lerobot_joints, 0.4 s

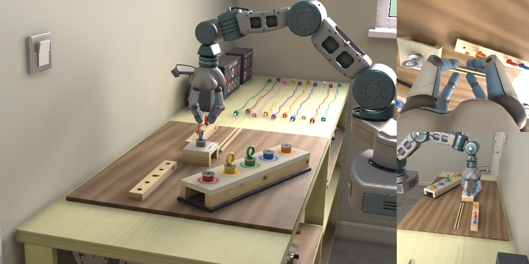R joints 60 -56 41 68 6 69 108, 633 -193 113, 4 -4 -100, -46 -89 2, 29, tips 0 -24 158, 24 0 157, 0 24 157, -24 0 157. Torso joints 568. Base. Camera 112 1625 614, 27 -92 -28, -96 -29 3
{"j1.pos": 60.0, "j2.pos": -56.5, "j3.pos": 41.4, "j4.pos": 67.6, "j5.pos": 6.2, "j6.pos": 68.8, "j7.pos": 108.2, "grip.pos": 18, "thumb_x.pos": 0.0, "thumb_y.pos": -23.7, "thumb_z.pos": 157.6, "index_x.pos": 24.2, "index_y.pos": 0.0, "index_z.pos": 157.3, "middle_x.pos": 0.0, "middle_y.pos": 24.0, "middle_z.pos": 157.3, "ring_x.pos": -23.9, "ring_y.pos": 0.0, "ring_z.pos": 157.5, "t1.pos": 568.5, "forward.pos": 0.0, "left.pos": 0.0, "turn_left.pos": 0.0}

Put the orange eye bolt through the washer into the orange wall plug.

{"j1.pos": 53.9, "j2.pos": -45.3, "j3.pos": 48.3, "j4.pos": 57.3, "j5.pos": 8.6, "j6.pos": 71.2, "j7.pos": 102.2, "grip.pos": 18, "thumb_x.pos": 0.0, "thumb_y.pos": -23.6, "thumb_z.pos": 157.6, "index_x.pos": 24.8, "index_y.pos": 0.0, "index_z.pos": 157.4, "middle_x.pos": 0.0, "middle_y.pos": 24.1, "middle_z.pos": 157.9, "ring_x.pos": -23.3, "ring_y.pos": 0.0, "ring_z.pos": 157.9, "t1.pos": 568.5, "forward.pos": 0.1, "left.pos": 0.0, "turn_left.pos": 0.0}
